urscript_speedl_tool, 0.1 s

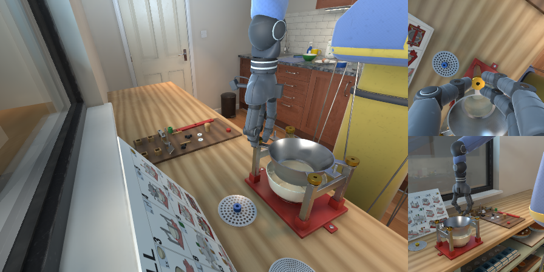R 133 279 472, 0 100 0, 59 0 80, 15, tips 0 -19 176, 15 19 177, -15 18 178. Base. Camera 455, -3 49 87, 100 6 0

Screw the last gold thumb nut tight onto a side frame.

speedl(in_tool([0.000, 0.000, 0.000, -0.03, -0.07, 1.83]), a=5)
rq_move(254)
set_thumb([0.000, 0.000, 0.000])
set_index([0.000, 0.000, 0.000])
set_middle([0.000, 0.000, 0.000])
set_base([0.000, 0.000, 0.00])
